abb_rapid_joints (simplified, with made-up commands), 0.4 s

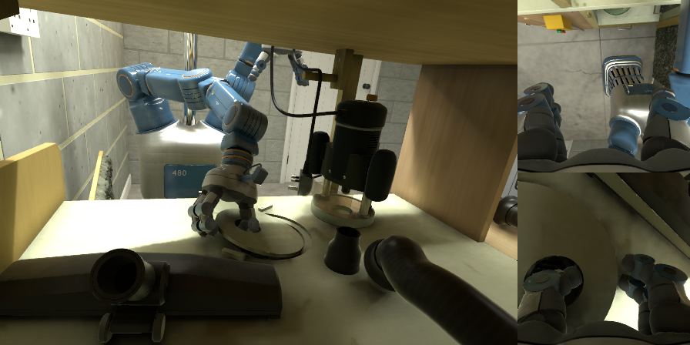R joints -38 98 -82 35 43 48 91, 737 19 39, 58 -25 -78, 16 -90 40, 36, tips 0 -28 112, 15 30 114, -15 30 114. L joints -9 5 1 101 -20 78 105, 395 210 303, 0 0 -100, 0 -100 0, 115, tips 0 72 116, 15 -71 117, -15 -71 117. Torso joints 45. Camera 1201 -71 306, -91 28 -31, 27 96 9
T_ROB_R: MoveAbsJ [-37.7,98.4,-82.2,34.6,43.4,48.0,91.2], v10, fine, tool0;
T_ROB_R: g_MoveTo 36.2;
T_ROB_R: Set_thumb [0.0,-28.4,111.6];
T_ROB_R: Set_index [15.3,30.3,114.2];
T_ROB_R: Set_middle [-15.3,30.3,114.2];
T_ROB_L: MoveAbsJ [-8.7,5.1,1.3,101.1,-20.3,78.2,105.0], v10, fine, tool0;
T_ROB_L: g_MoveTo 114.6;
T_ROB_L: Set_thumb [0.0,72.0,115.6];
T_ROB_L: Set_index [15.2,-70.7,117.3];
T_ROB_L: Set_middle [-15.2,-70.7,117.3];
Set_torso [45.2];

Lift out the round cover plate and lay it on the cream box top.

T_ROB_R: MoveAbsJ [-36.9,95.8,-78.8,37.4,45.3,47.4,86.9], v40, fine, tool0;
T_ROB_R: g_MoveTo 71.3;
T_ROB_R: Set_thumb [0.0,-50.4,112.6];
T_ROB_R: Set_index [15.3,42.6,114.4];
T_ROB_R: Set_middle [-15.3,42.6,114.4];
